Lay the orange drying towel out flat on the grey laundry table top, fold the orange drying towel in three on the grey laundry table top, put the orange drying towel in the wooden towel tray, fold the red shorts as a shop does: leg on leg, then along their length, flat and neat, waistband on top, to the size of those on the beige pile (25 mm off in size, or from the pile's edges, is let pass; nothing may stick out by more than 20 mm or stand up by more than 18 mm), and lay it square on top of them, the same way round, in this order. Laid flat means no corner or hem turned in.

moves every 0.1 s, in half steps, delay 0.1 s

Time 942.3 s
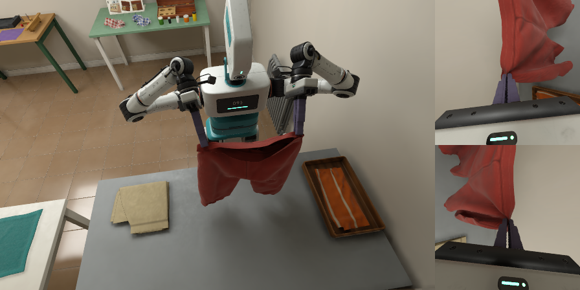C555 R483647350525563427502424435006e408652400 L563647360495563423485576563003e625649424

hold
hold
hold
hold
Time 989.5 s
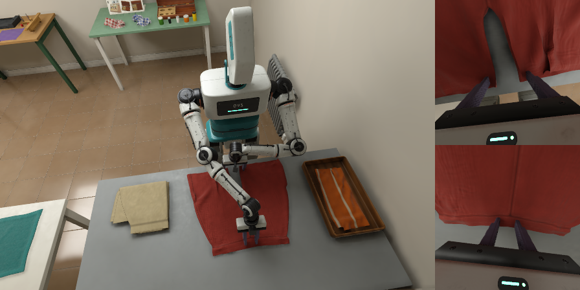C555 R529785300504594466599499511042e479711381 L512786402499599510401500490096e588724399

L500500500500500500497
L500500500
hold
L500502500502500500490
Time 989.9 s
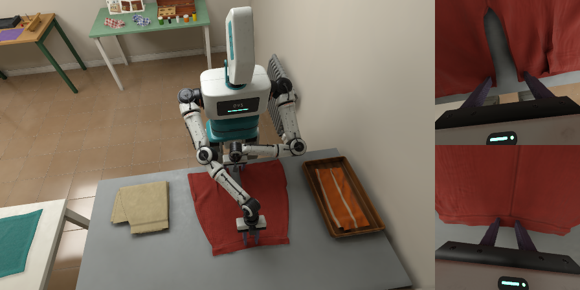C555 R529785300504594466599499511042e479711381 L512786402499599510401500490092e588724399

hold
L500500500500500500500
hold
hold
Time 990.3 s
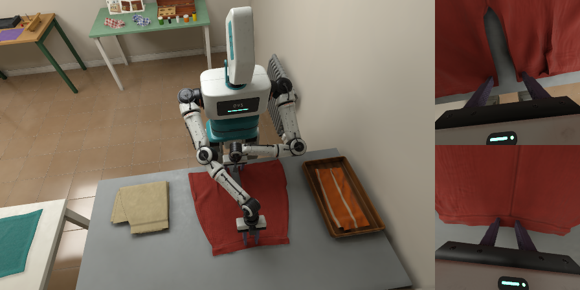C555 R529785300504594466599499511042e479711381 L512786402499599510401500490082e588724399

L500502498500500500490
hold
hold
hold
L500500500500500500490
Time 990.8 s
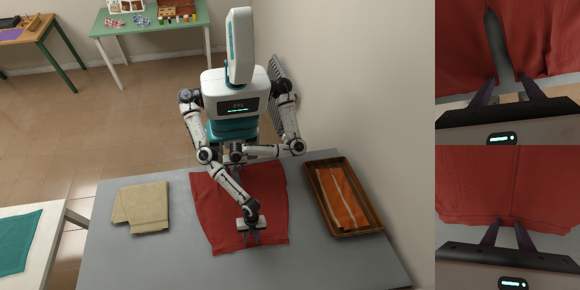C555 R529785300504594466599499511042e479711381 L512786402499599510401500490072e588724399

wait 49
L500502500500500500490
hold
hold
hold
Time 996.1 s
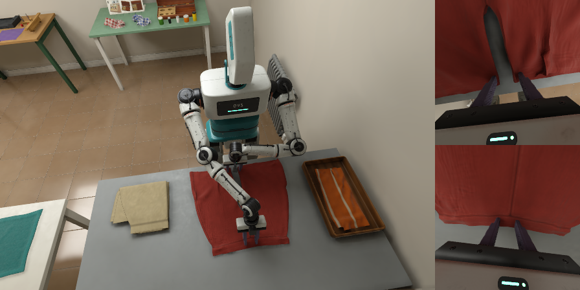C555 R529785300504594466599499511042e479711381 L512786402499599510401500490061e588724399

L502500500500500500497
hold
L500502498
L500502498500500500490
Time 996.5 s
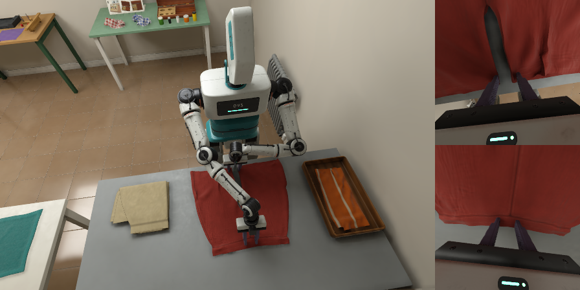C555 R529785300504594466599499511042e479711381 L512786402499599510401500490050e588724399

hold
L500500500
hold
R500504500500500500493 L500500500500500500493
hold
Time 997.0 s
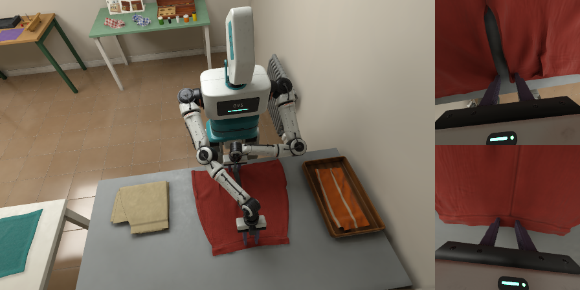C555 R529785300504594466599499511042e479711381 L512786402498599510401499490033e588724399

R500506500500500500493
hold
hold
hold
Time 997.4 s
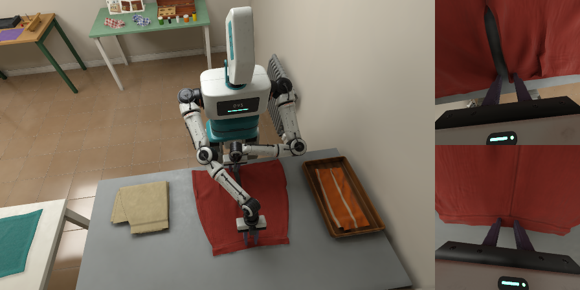C555 R529785300504594465599500511036e479711381 L512786402498599510401499490033e588724399

R500504502502500500494 L500502500502500500496
hold
hold
hold
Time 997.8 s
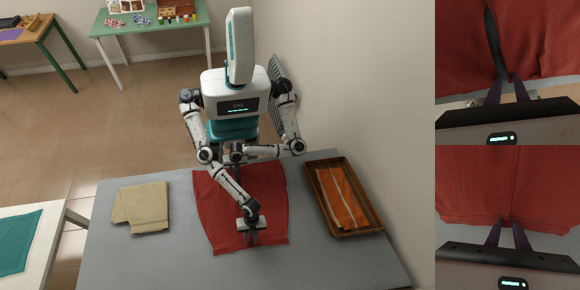C555 R529785300504594466599500511030e479711381 L512786402498599511401499490029e588724399

R500506502500500498495 L500500500500500498494
hold
hold
hold
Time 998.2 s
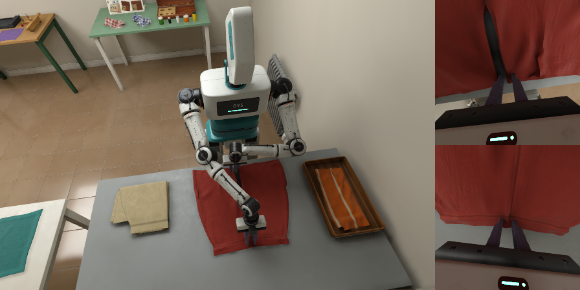C555 R529785300505594466599499511025e478711380 L512786402499599511401500490023e588724399

R500504500502500500494 L500502498500500500497
hold
hold
hold
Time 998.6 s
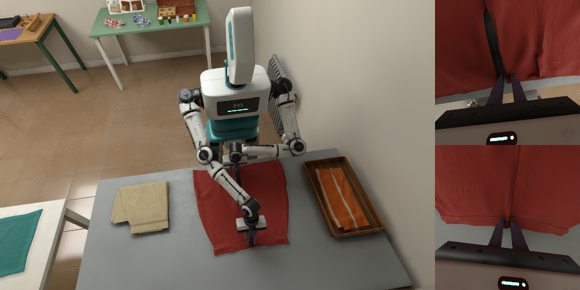C555 R529785300505594466599499511020e479711381 L512786402499599511401500490020e588724399

R498504502500500500494 L500500500500500500495
hold
hold
hold
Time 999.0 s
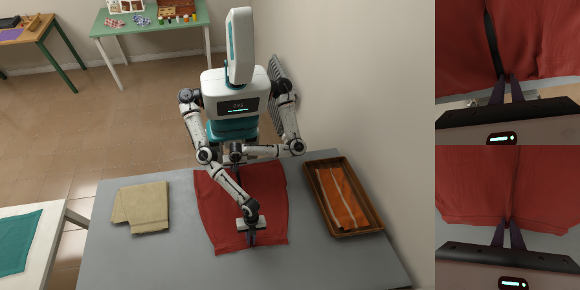C555 R529785300505594466599499511014e479711380 L512786402499599511401500490015e588724399

R498506500500500500496 L502502500500500500495
hold
L500502500500500500497
hold
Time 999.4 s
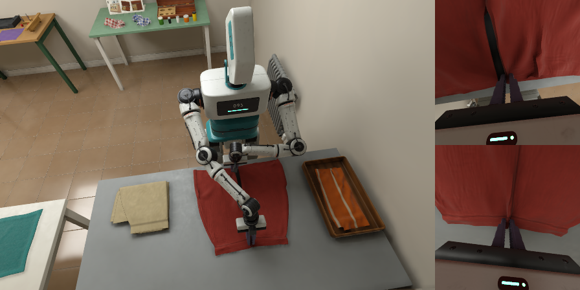C555 R529785300505594466599499511011e478711380 L512786402499599511401500490006e588724399

R498504502502502500496 L500502500500500500497
hold
L500502498500500500505
R500504500
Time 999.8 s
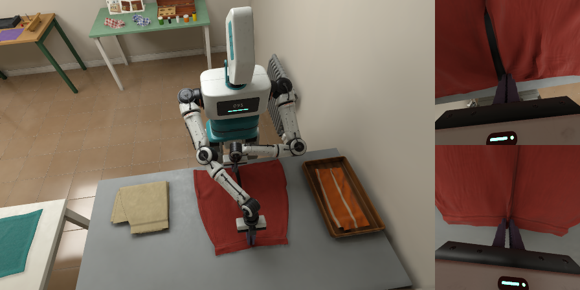C555 R529785300505594466599499510010e479711380 L512786402499599511401500490003e588724399

R500506500500500500495 L500502500500500500495
hold
hold
hold
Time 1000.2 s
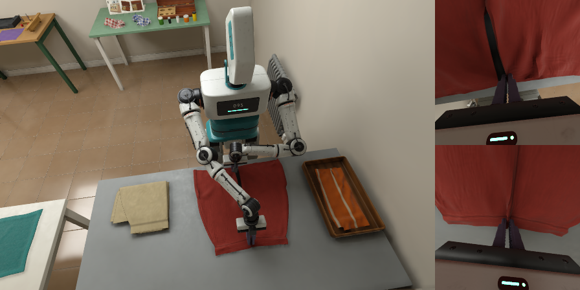C555 R529785300505594466599499510009e479711381 L512786402499599511401500490004e588724399

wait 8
L502498498500500500510
L504498499500500500511
L506498501
L506498501500500500510
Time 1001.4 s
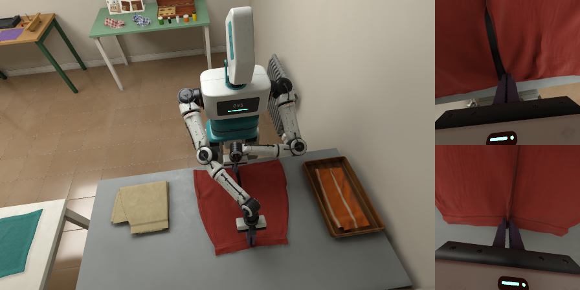C555 R529785300505594466599499510009e479711381 L513786402499599510401500490010e589724399

L506496501
L506496501500500500518
L506490501e507488495
L506484499500500500519
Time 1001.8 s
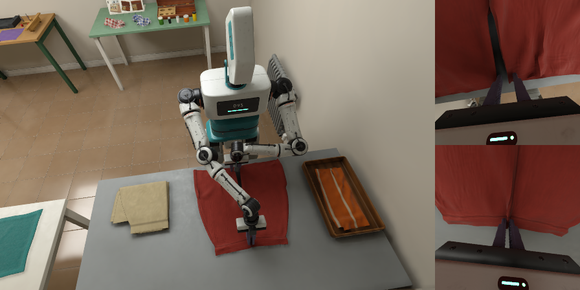C555 R529785300505594466599499510009e479711381 L514785402499599510401500490038e590724399

L504482499
L504480501500500500518
L504480501
L504482499
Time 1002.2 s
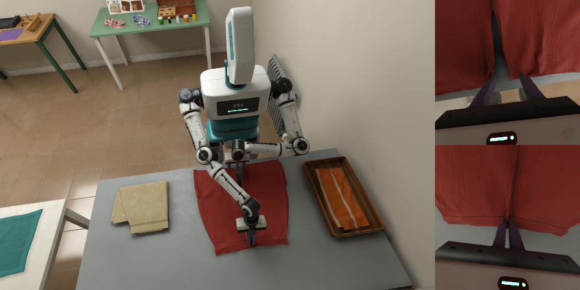C555 R529785300505594466599499510009e479711381 L515781402499599510401500490075e591721398

hold
L502496500
hold
hold
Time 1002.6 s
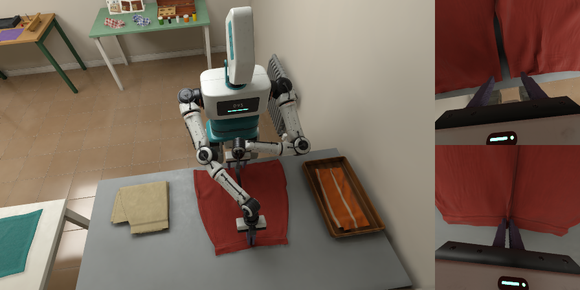C555 R529785300505594466599499510009e479711381 L516779402499599510401500490075e591720397

L500504500
L502512498
L504520497
L506522497
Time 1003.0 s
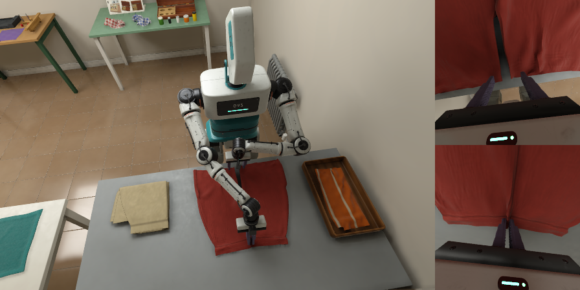C555 R529785300505594466599499510009e479711381 L516780402499599510401500490075e592720398

L506522497
L502520496
L500516498
L500514500
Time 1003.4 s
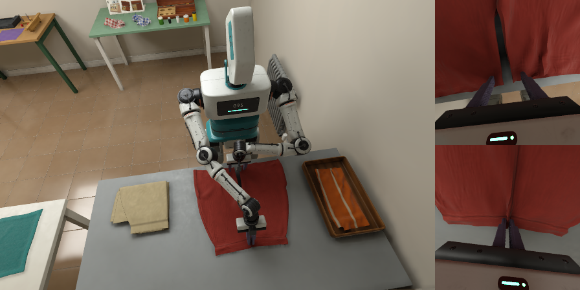C555 R529785300505594466599499510009e479711381 L517784402499599510401500490075e593722399

L500512500
L500508498
hold
L500504500500500500490
hold
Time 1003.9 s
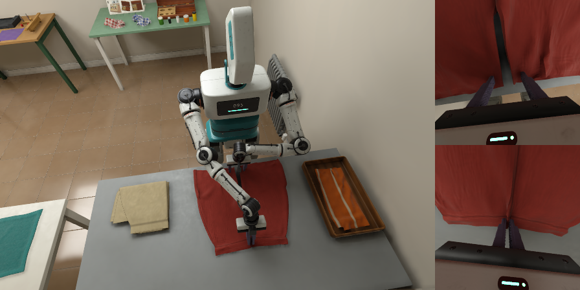C555 R529785300505594466599499510009e479711381 L517786402499599510401500490075e593723399

hold
hold
hold
hold
L500504500502500500490
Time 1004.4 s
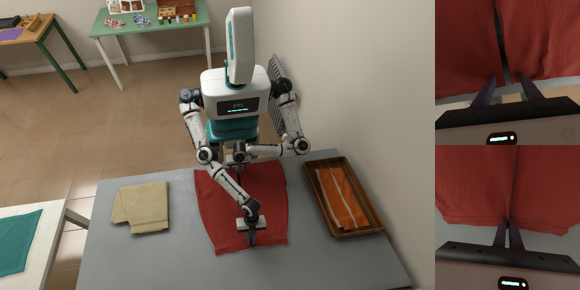C555 R529785300505594466599499510009e479711381 L517786402499600510401500490065e593723399

L500504500502500500490
hold
hold
L502504500500500500490
L502504500500500500490
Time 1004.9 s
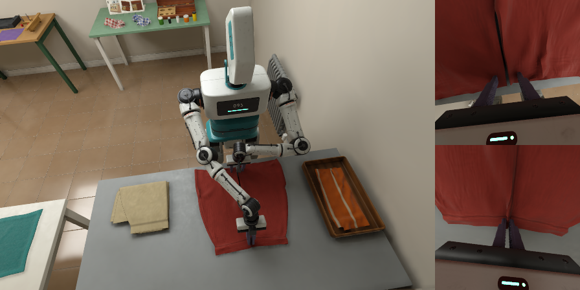C555 R529785300505594466599499510009e479711381 L517786402499599510401500490056e593723399

hold
L500504500
L500504500502500500490
L500504500502500500490
L500504500500500500490
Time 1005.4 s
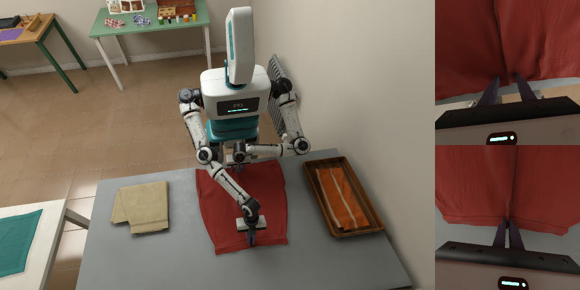C555 R529785300505594466599499510009e479711381 L517786402499599510401500490046e593723399

hold
L502504500500500500503
hold
L500504500502500500490
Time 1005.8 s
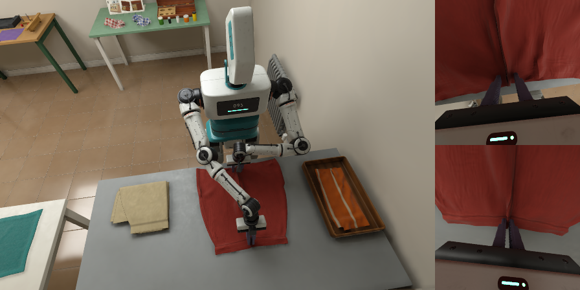C555 R529785300505594466599499510009e479711381 L517786402499599510401500490036e593723399

L500504500502500500490
L500504500500500500490
hold
hold
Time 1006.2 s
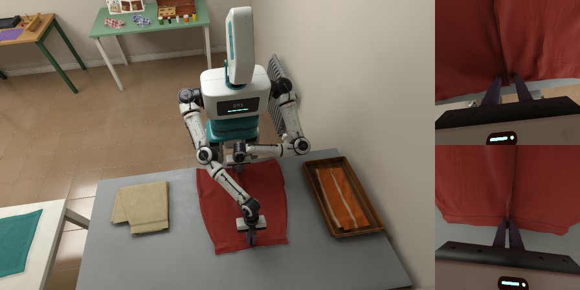C555 R529785300505594466599499510009e479711381 L517786401499599510401500489027e593723399

hold
L502504500502500500495
hold
hold
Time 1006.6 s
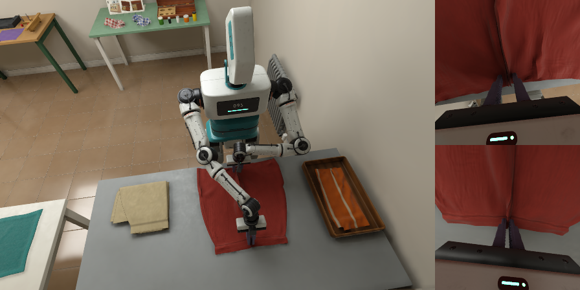C555 R529785300505594466599499510009e479711381 L517786401499599510401500489029e593723399

L500504500500500500500
hold
hold
L500504502500500500494
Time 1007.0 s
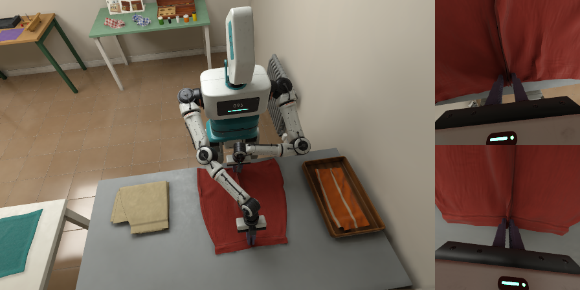C555 R529785300505594466599499510009e479711381 L517786401499599510401500489024e593723399

hold
hold
L500504500502500500495
hold
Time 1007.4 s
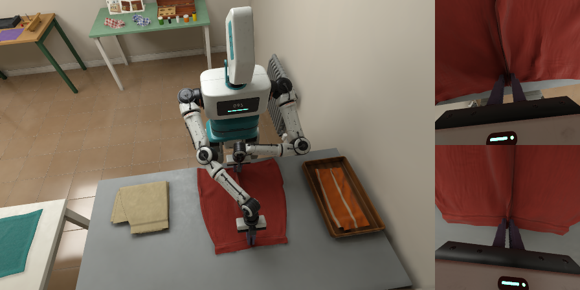C555 R529785300505594466599499510009e479711381 L517786402499600510401500489015e593723399

hold
L500504500500500500495
hold
hold
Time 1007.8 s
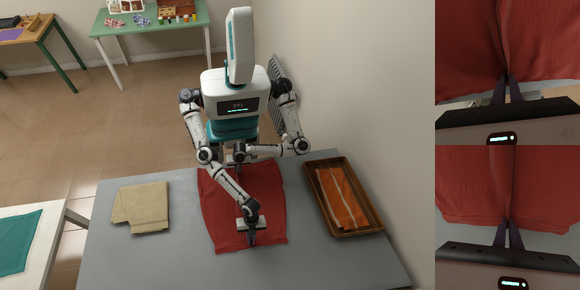C555 R529785300505594466599499510009e479711381 L517786401499599510401500489011e593723399

L502504500502500500496
hold
hold
hold
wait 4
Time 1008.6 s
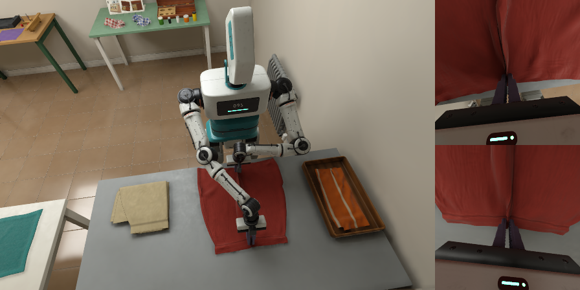C555 R529785300505594466599499510009e479711381 L517786401498599510401499489005e593723399

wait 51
R500488502 L500484500
R500470502 L500466500500502500500
R500458500 L500456500
R502456502 L500454500
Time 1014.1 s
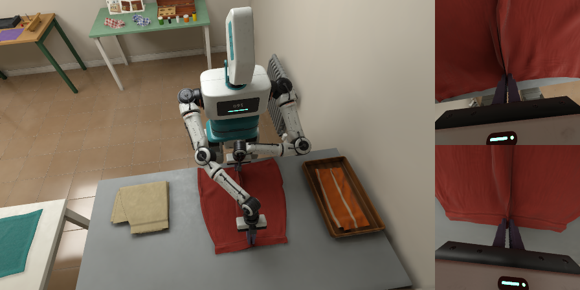C555 R529781300505594466599499510009e477711380 L517782401498599510400499490005e593722399

R500456500 L498454500
R498458500500502500500 L498454500e494472485
R496450501500504500500 L504448501500504498500e501450478
R492442501500506500500 L510442503500506500500e507446481
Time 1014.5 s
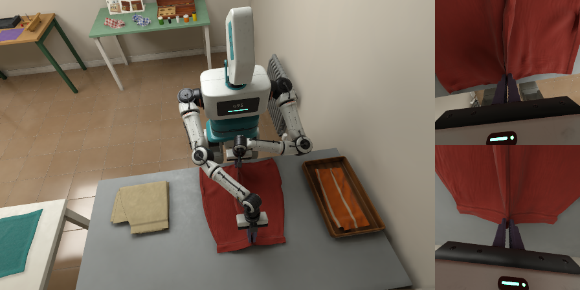C555 R529770301504594466600499509009e473707377 L517770401499599510400500491005e592714395

R488440500500508500500 L511440505502508500500e510444483
R488440502500508500500 L512440504502508500500e508440485
R488440502502506502500 L512438504500506500500e505446489
R486440502502506502500 L514440504500506500500e511444491
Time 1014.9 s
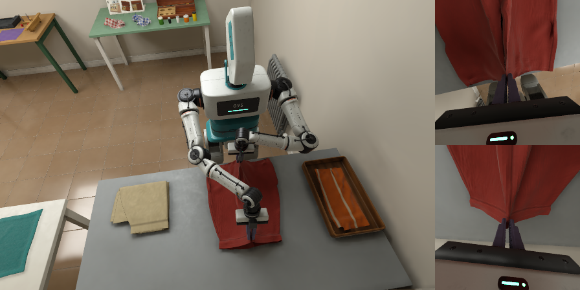C555 R526758301502594466600499504009e471703376 L519758402499599510400499496005e594704392

R479446503500512500500 L522446503500512500500e521436495
R469452504500518500500 L528452500498518500500
R465456506500520500500 L533456498496520499500
R465454506500520500500 L534456498496520499500e531456508
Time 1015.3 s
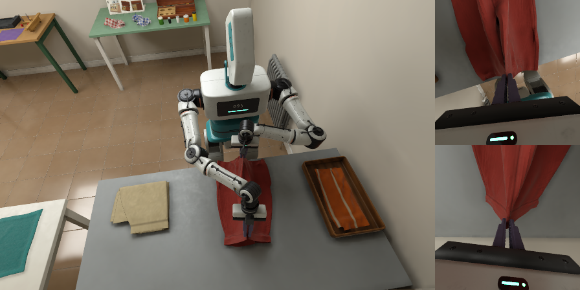C555 R520746302498594466600499492009e467698374 L525745402500600508400499508005e599691392

R465456506500520500500 L534454500496520499500e533446510
R467454506500518500500 L534454500496518499500e530456514
R467454508500518500500 L534456500496518499500e532468514
R464460510500520500500 L534458498496520499500e530460518
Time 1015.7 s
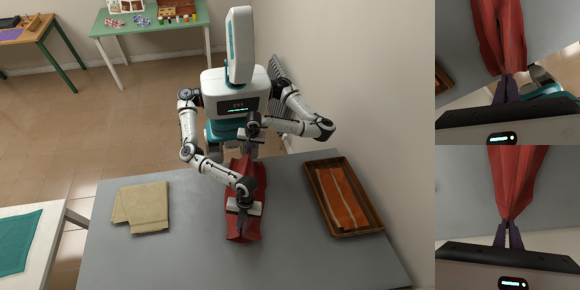C555 R514737303494594466598499480009e463695373 L532737402501600505402500521005e605683394

R462460513501522496500 L535462492494522497500e528452520
R459470521501524494500 L536470486493524493500e526462517
R460472525499526492500 L539472483493526493500e522466519
R460474527501526490500 L539472483493526493500e525460523
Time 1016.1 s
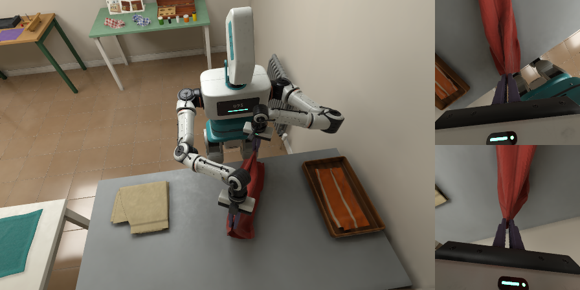C555 R505729307492594467593495463009e457693372 L540729400503600500407503538005e611674398

R460474525501524490500e454494500 L540472485493526493500e527456528
R460474525501524490500e449484502 L538472485493526493500e526460530
R460472527501524490500e449482504 L538472485493524493500e525470527
R460472527501524490500e451482504 L539472483493524491500e525472527
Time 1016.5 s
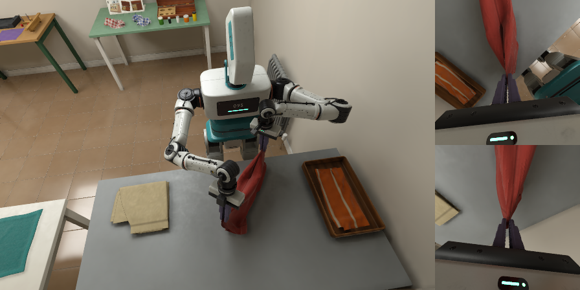C555 R497723312493595468583488446009e447693372 L549723396507600493417510555005e617666404

R460474525499526490500e451480506 L539472483491526493500e526474532
R460474527499526490500e451480508 L537474481491526493500e526482530
R467478538497526492500e448478511 L532480474493528493500
R472486549497528492500e448476513 L527486465493528495500
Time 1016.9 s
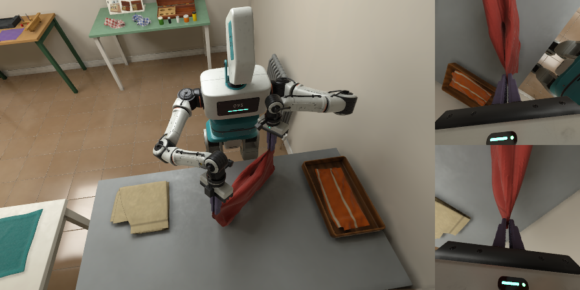C555 R488717319495595469570481431009e436689374 L557717392510598485430518569005e623661410

R475488553495530493500e449472518 L525488463493530495500
R475488555495530493500e449470520 L523486461491530495500
R475488555495528493500e451466522 L523488461491530495500
R475488553495528491500e457462523 L523488461491530495500
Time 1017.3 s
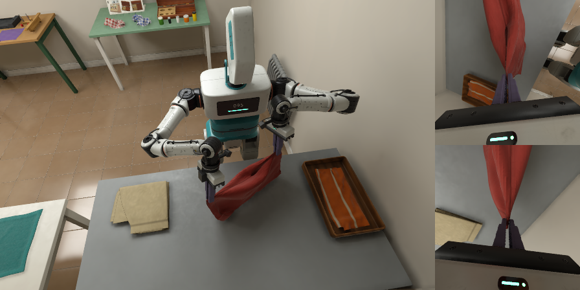C555 R482715330493593465552474419009e424683378 L562714384510597477448524582005e627663413

R477488554495528491500e463458523 L523488461491530495500
R475488555497530494500e462460525 L523488463490530497500
R475488555495530493500e468458526 L523488463490530497500
R475488553495528491500e466454532 L523486461491530495500
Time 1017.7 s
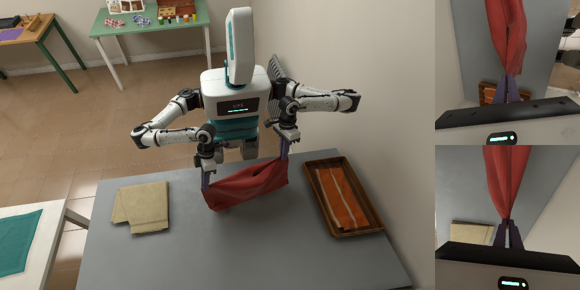C555 R477712342490592463531467411008e415675383 L567712375506595469469531590005e632666418

R475488553495528491500e470456532 L523488461491530495500
R477490552495528493500e474458531 L523490465493528495500
R486494532499518496500e488474519 L515492478494518497500
hold
